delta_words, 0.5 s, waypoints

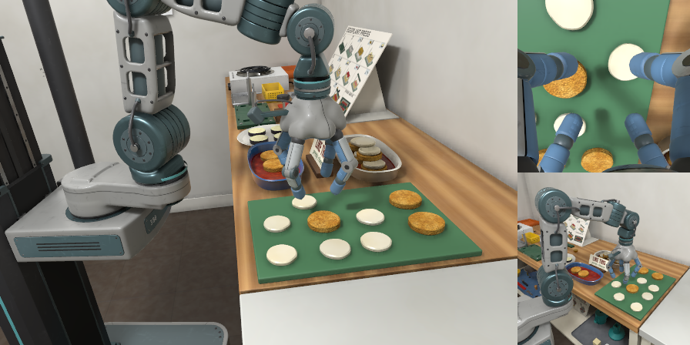R 76 309 624, 0 100 5, 63 -3 78, 72, tips 0 -45 157, 45 0 157, 0 46 157, -46 0 157. Base. Camera 390, -3 42 91, 100 8 0

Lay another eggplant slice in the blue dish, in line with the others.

R right 12 down 28 near 46 tipnear 3 close 1i500500500m500500500r501500500 B500500500
